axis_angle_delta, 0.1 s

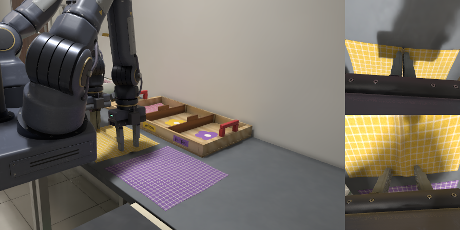R 301 -134 800, -1 -10 -99, 100 -4 -1, 46. L 308 76 794, -1 -9 -100, 100 -4 0, 2. Base. Camera -217 -819 1192, 68 66 -31, 71 -70 6

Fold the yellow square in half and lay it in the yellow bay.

right position: 0.0 0.0 -0.6; rotation: 0.05 -0.99 0.13 0.1
left position: 0.1 0.0 -0.3; rotation: -0.95 -0.20 0.26 0.1; gripper: 0.2
base: 0.0 0.0 0.0
